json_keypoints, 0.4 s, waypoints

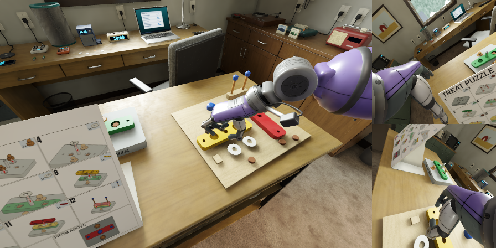R 387 -260 93, 1 0 -100, 69 73 0, 21, tips 16 22 106, 17 72 108, 7 43 74, -10 40 66. L 453 398 348, 0 0 -100, -100 0 0, 96, tips 15 12 123, 21 -106 124, 4 -106 125, -13 -107 122. Base. Head -27 45. Camera 178 -37 440, 62 -32 -71, -46 -89 0
{"right": {"points": [386.4, -260.2, 213.3, 373.1, -275.1, 93.2, 401.0, -245.5, 93.4], "thumb": [16.5, 22.0, 106.5], "index": [16.8, 72.0, 107.7], "middle": [6.6, 43.2, 74.4], "ring": [-9.9, 40.3, 65.7]}, "left": {"points": [452.8, 398.0, 467.5, 394.7, 397.7, 347.6, 510.7, 397.7, 347.5], "thumb": [15.1, 12.0, 123.1], "index": [21.1, -105.7, 124.2], "middle": [4.0, -106.2, 125.3], "ring": [-12.5, -106.9, 121.6]}, "base": [0.0, 0.0, 0.000], "head": [-0.477, 0.793]}

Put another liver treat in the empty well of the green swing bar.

{"right": {"points": [316.1, -340.3, 164.5, 303.2, -357.1, 44.6, 328.7, -325.0, 44.3], "thumb": [16.4, 22.0, 106.5], "middle": [6.6, 43.2, 73.6], "ring": [-9.9, 40.3, 65.8]}, "left": {"points": [452.8, 397.9, 467.5, 394.7, 397.8, 347.6, 510.7, 397.8, 347.5]}}
